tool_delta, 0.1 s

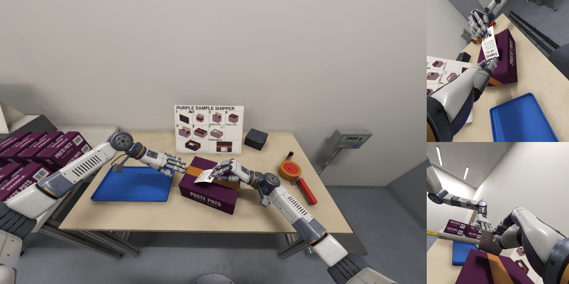R 6 494 335, -93 36 6, -33 -90 28, 0, tips 16 39 124, 21 49 125, 5 50 124, -12 47 121, -27 49 109. L -228 542 368, 1 100 -1, -100 0 -8, 29, tips 56 -104 74, 26 -143 97, 5 -153 102, -18 -145 97, -40 -123 85. Base. Head 0 43. Camera 688, 0 68 73, 100 0 0

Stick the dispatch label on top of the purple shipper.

R502504517501508497500t502513496i500496498m500495497r499500500l500500500 L500500500500500500499t500500500m500501500r500500500l500500500 B500500500 E501500
